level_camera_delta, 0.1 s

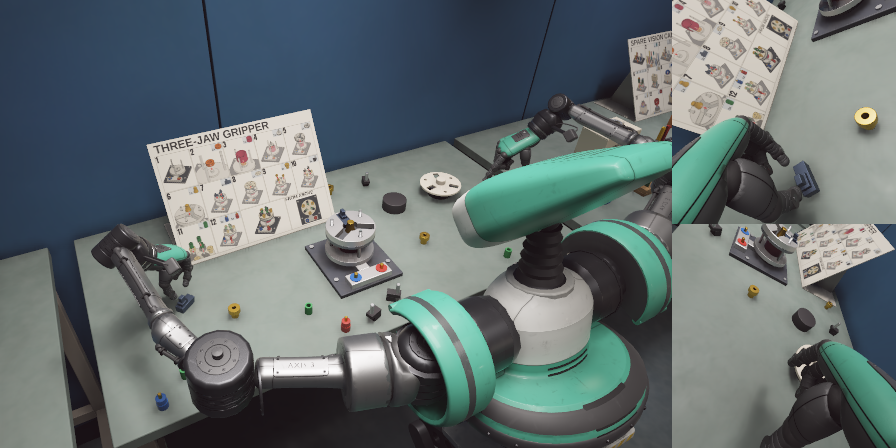R 479 728 1137, 0 100 0, -100 0 -10, 72, tips 15 -13 123, 15 105 124, 6 43 75, -10 40 66, -21 39 59. L -319 777 752, 0 100 0, -40 0 -92, 14, tips 15 -26 125, 15 -68 126, 6 -43 74, -10 -40 66, -22 -39 59. Base. Camera 840, 1 62 78, 100 -2 0

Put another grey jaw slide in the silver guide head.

R500500500500500500499t500500500i500500500m500500500r500500501l500500501 L500509500500500500499t500500500i500501500m500500500r500500500l500500500 B500500500
